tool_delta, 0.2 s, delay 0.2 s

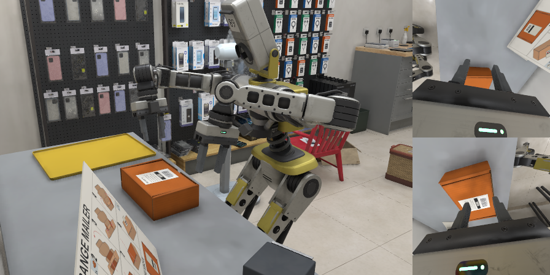R -170 429 1188, 16 95 -26, 84 1 54, 50. L 11 421 918, -22 97 -14, -81 -26 -53, 50. Base. Camera 602, 0 34 94, 100 -1 0

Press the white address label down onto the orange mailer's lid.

R547501455499500500500 L500500500 B500500500
